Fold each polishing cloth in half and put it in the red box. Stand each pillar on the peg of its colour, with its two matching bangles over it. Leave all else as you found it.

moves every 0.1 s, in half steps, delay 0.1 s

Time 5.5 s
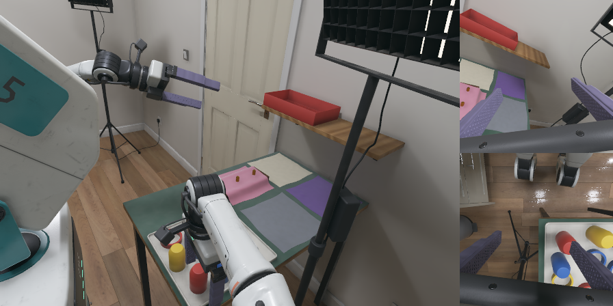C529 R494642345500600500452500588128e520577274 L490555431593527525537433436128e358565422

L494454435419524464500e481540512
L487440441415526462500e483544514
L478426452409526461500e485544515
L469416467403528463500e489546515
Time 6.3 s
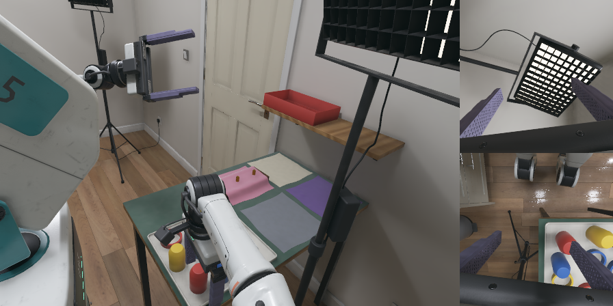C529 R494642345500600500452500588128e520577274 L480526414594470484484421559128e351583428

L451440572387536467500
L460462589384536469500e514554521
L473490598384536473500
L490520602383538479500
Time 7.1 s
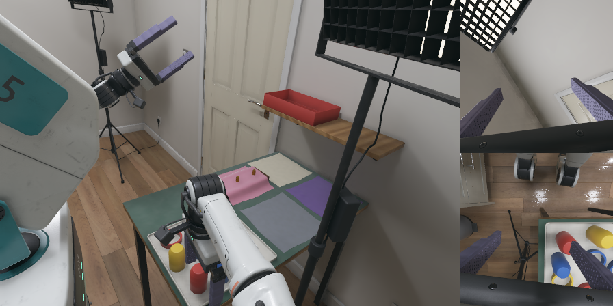C529 R494642345500600500452500588128e520577274 L472525451578449535529581551128e361606436

L562630508397532508500e539524516
L565638476402532513500e541524514
L561642449408530521500e543520514
L553640425415530528500e545516512
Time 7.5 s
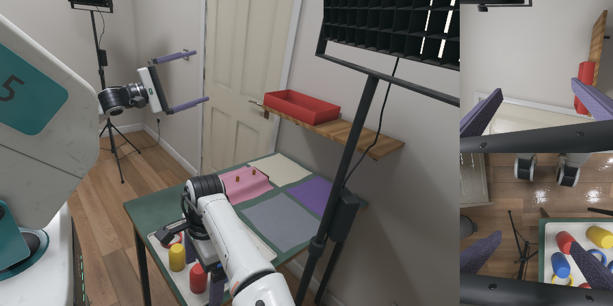C529 R494642345500600500452500588128e520577275 L484550452589481541529594481128e367610439

L541634405423528533500e547510510
L528628392430526538500e545510510
L511616385440524541500e545502508
L495606383448522541500e542500506
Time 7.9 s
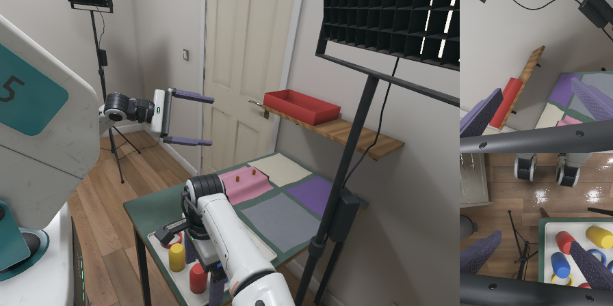C529 R494642345500600500452500588128e520577275 L493579432595523521499569427128e377613441

L481596386456520542500e544500504
L468584393464520543500e540498504
L459574402472518544500e534496505
L454562415478516540500
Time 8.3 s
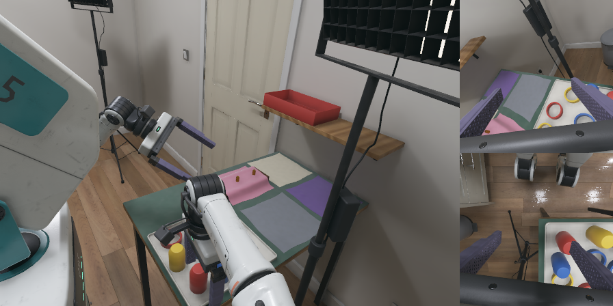C529 R494642345500600500452500588128e520577275 L489601407583555493470535411128e385613442

L451552427483514537500
L451542439487512533500
L457534450489510529500
L462528460494510526500
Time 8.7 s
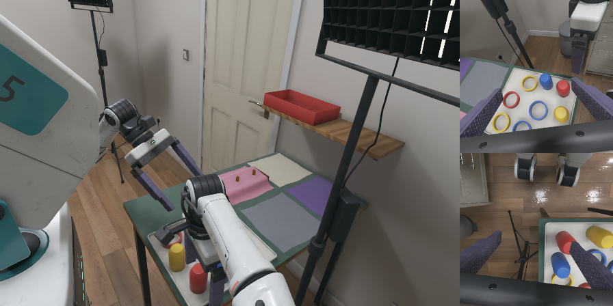C529 R494642345500600500452500588128e520577275 L478613391564573477454512412128e391612443

L466520473496508520500
L474514479497506514500
L483510488497504510500
L492504495
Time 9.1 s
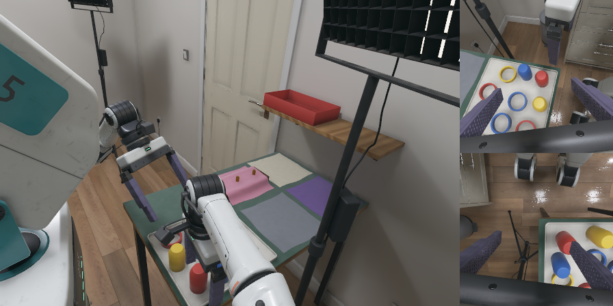C529 R494642345500600500452500588128e520577275 L471617384551581471448501414128e395611443

hold
L500500500
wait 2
R500496500 L500496500e498492500
R500484500e500484500 L500484500e498478500
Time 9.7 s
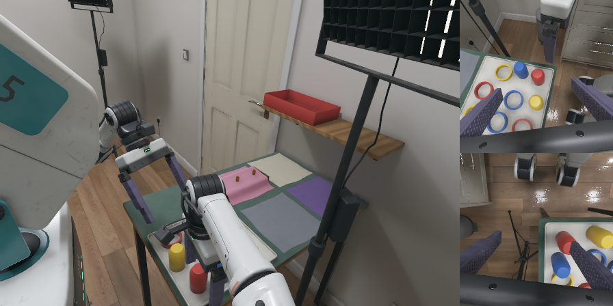C529 R494642345500600500452500588128e520577275 L470618383549582470448500415128e395611443

R500468500e500468500 L500468500e500464500
R500454500e500458500 L500454500e504456500
R500446500e498454500 L500446500e508452501
R500454500e498458500 L500454500e506456501
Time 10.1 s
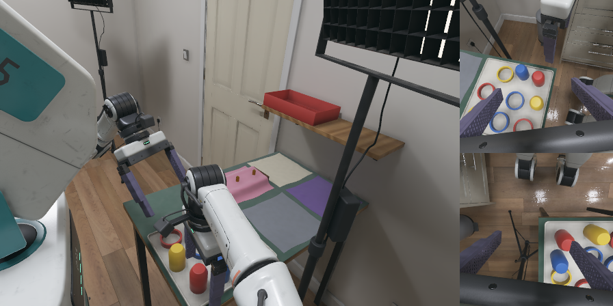C529 R494635345500600500452500588128e520571274 L470611383549582470448500415128e395605443

R500466500e500464500 L500466500e502464500
R500466500e500464500 L500466500e500464500
R500464500e500464500 L500464500e500462500
R500470500e502466500 L500470500e498466500
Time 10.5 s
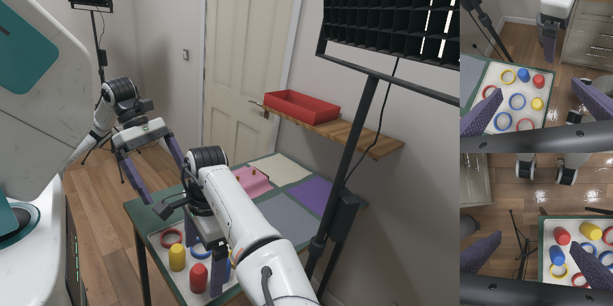C529 R494626345500600500452500588128e520562274 L470602383549582470448500415128e396596443

R500484500e504476500 L500484500e492474499
L500496500
hold
R500500500
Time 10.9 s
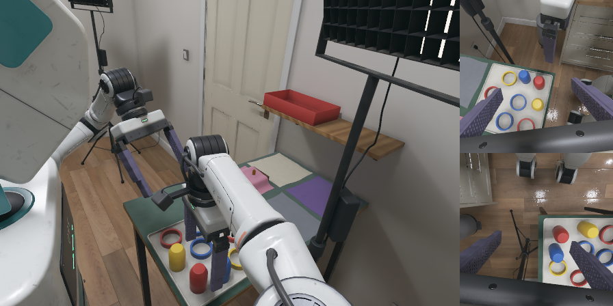C529 R494622345500600500452500588128e520557275 L470598383549582470448500415128e395591443

hold
hold
B500500502
B500500507
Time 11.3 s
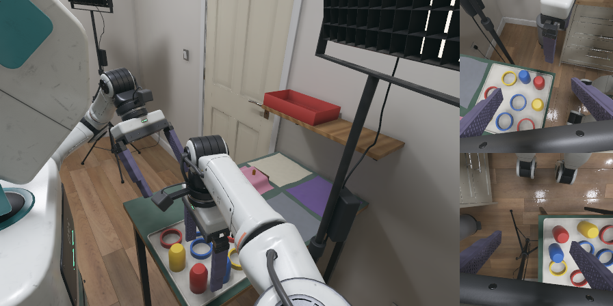C529 R494622345500600500452500588128e520557275 L470598383549582470448500415128e394591443

B500500513
B500500520
B500500526
B500500532
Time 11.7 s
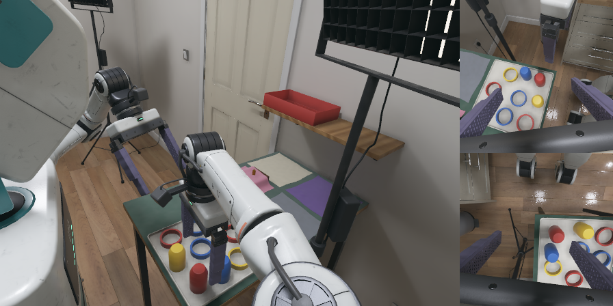C529 R492622349500600500448500585128e521557279 L466598386550582472452500412128e390591442

B500500538
B500500543
R498500502 L498500502 B500500548
B500500554
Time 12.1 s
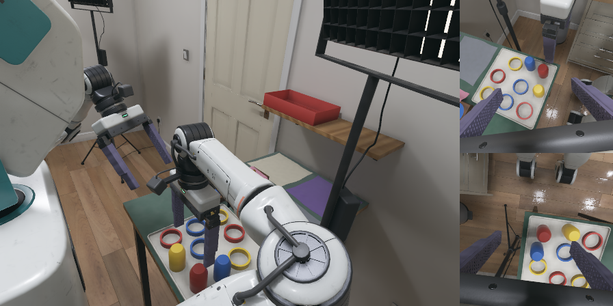C529 R487622359500600500438500578128e523557291 L456598392553582478463500407128e374591439

B500500559
L500500500500498500500 B500500563
B500500567
B500500570
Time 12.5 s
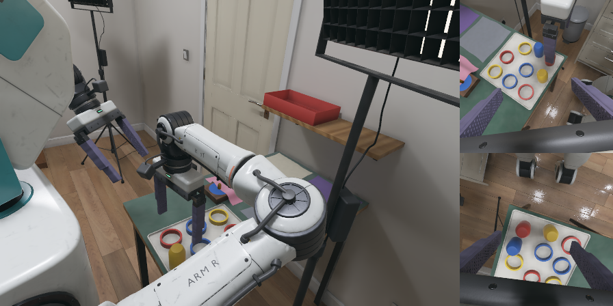C529 R475622372500600500425500566128e524557312 L439598399557582489481500402128e351591430

B500500574
B500500577
B500500579
B500500581
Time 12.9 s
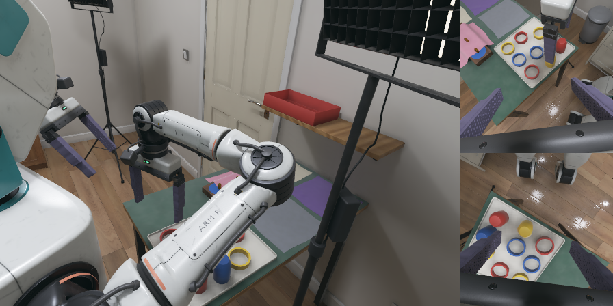C529 R459622386500600500412500547128e520557338 L417598404558582502504500400128e325591414

B500500582
B500500583
B500500584
B500500584
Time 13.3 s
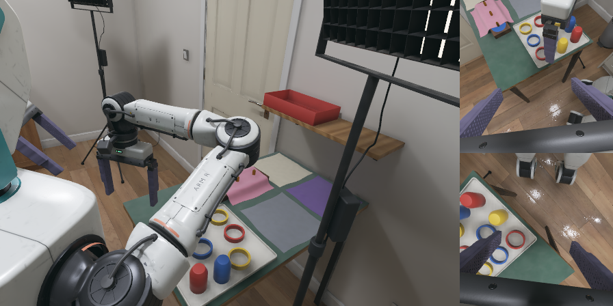C529 R437622395500600500403500523128e509557364 L393598403555582517529500404128e301591390

B500500584
B500500583
B500500581
B500500579
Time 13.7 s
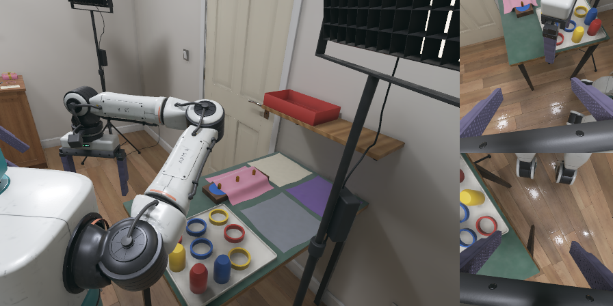C529 R411622399500600500400500494128e485557392 L366598394548582532555500417128e280591351

B500500577
B500500574
B500500571
B500500567
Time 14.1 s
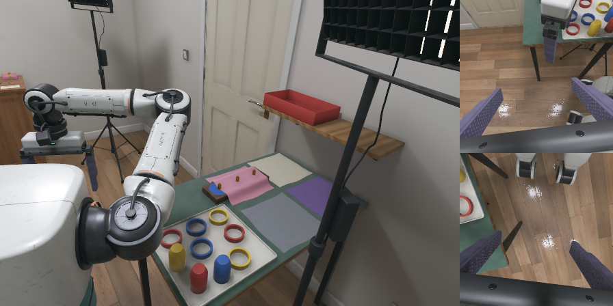C529 R392622398500600500403500474128e469557404 L349598383541582541571500430128e274591328

B500500563
B500500559
B500500554
B500500549
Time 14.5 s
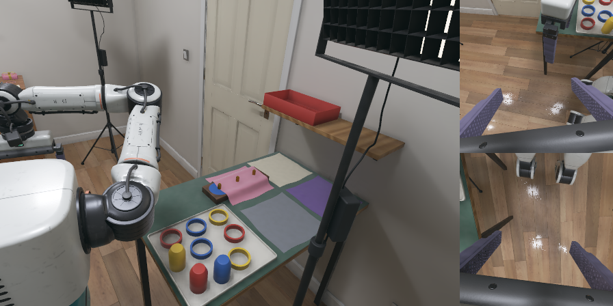C529 R375622393500600500410500457128e449557414 L336598370532582548583500444128e272591301

B500500544
B500500538
B500500532
B500500526
